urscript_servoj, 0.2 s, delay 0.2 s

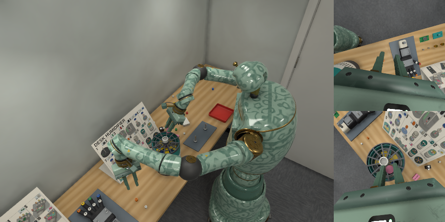R joints 105 0 -82 92 -136 97 22, 468 138 307, 38 31 -87, 67 -75 3, 21. L joints 123 49 -115 59 146 -139 11, 519 503 320, -22 26 -94, 74 67 1, 28. Torso joints 324. Base. Camera 169 930 1251, 25 -67 -69, -95 -30 -6
servoj([1.8253, -0.0002, -1.4278, 1.6110, -2.3654, 1.6859, 0.3887]) # right
rq_move(206) # right
servoj([2.1430, 0.8497, -2.0058, 1.0358, 2.5509, -2.4260, 0.1858]) # left
rq_move(189) # left
set_torso([0.324])
set_base([0.000, 0.000, 0.0000])

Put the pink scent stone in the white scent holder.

servoj([1.8120, -0.0422, -1.4420, 1.6089, -2.3972, 1.6773, 0.4442]) # right
rq_move(255) # right
servoj([2.1427, 0.8499, -2.0057, 1.0348, 2.5515, -2.4262, 0.1851]) # left
set_base([0.000, 0.000, 0.0001])
